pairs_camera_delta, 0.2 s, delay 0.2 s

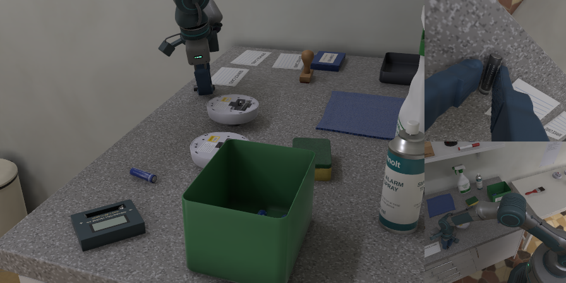R -17 -135 1212, 13 69 71, -6 -71 70, 17. Camera 443, -3 -89 -45

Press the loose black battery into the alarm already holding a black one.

position x=+0 y=+3 z=+2 grip=-6
